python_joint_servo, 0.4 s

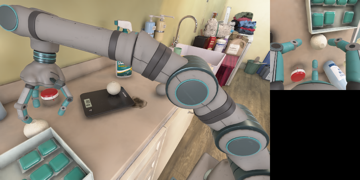R joints -33 40 0 44 16 89 -31, 612 401 100, -5 30 -95, 43 87 26, 94, tips 0 -57 179, 49 28 179, -49 28 178. Camera 140 429 446, 58 -61 -55, -69 -72 7
arm.servo_j([-0.576, 0.702, -0.006, 0.762, 0.284, 1.553, -0.546])
arm.gripper.move(0.094)
arm.move_thumb(0.000, -0.057, 0.179)
arm.move_index(0.049, 0.028, 0.179)
arm.move_middle(-0.049, 0.028, 0.178)

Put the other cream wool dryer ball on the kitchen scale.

arm.servo_j([-0.616, 0.721, 0.030, 0.789, 0.280, 1.462, -0.530])
arm.gripper.move(0.089)
arm.move_thumb(0.000, -0.055, 0.179)
arm.move_index(0.047, 0.027, 0.179)
arm.move_middle(-0.047, 0.027, 0.179)
